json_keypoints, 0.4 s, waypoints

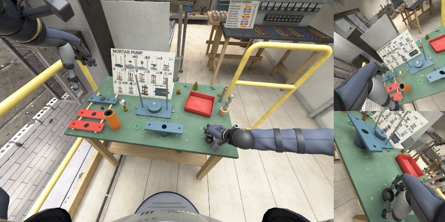R 430 -226 783, 1 0 -100, 93 36 1, 21, tips 16 22 107, 17 71 108, 6 45 63, -10 41 57, -22 41 52. L 447 242 1176, 0 0 -100, -100 0 0, 96, tips 15 12 123, 21 -106 124, 4 -106 125, -13 -107 122, -28 -104 102. Base. Camera 126 -1 1388, 64 0 -77, 0 -100 0
{"right": {"points": [429.4, -225.4, 902.7, 411.2, -232.9, 782.6, 449.0, -218.2, 782.8], "thumb": [16.3, 22.0, 106.6], "index": [17.1, 70.7, 108.1], "middle": [6.1, 44.5, 63.2], "ring": [-9.9, 41.3, 56.8], "little": [-21.6, 41.0, 51.7]}, "left": {"points": [447.5, 241.7, 1296.2, 389.5, 241.7, 1176.2, 505.5, 241.7, 1176.2], "thumb": [15.0, 12.0, 123.1], "index": [21.1, -105.7, 124.2], "middle": [4.0, -106.2, 125.3], "ring": [-12.6, -106.9, 121.5], "little": [-28.2, -104.4, 102.2]}, "base": [0.0, 0.0, 0.000]}

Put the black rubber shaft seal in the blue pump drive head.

{"right": {"points": [456.9, -140.5, 946.1, 444.4, -144.0, 826.1, 469.1, -138.2, 826.1], "thumb": [16.5, 26.1, 105.3], "index": [17.9, 65.6, 106.5], "middle": [6.1, 44.4, 63.0], "ring": [-10.1, 42.4, 55.8], "little": [-21.6, 42.1, 50.6]}, "left": {"points": [447.9, 242.3, 1295.5, 389.9, 242.4, 1175.6, 505.9, 242.3, 1175.5]}}
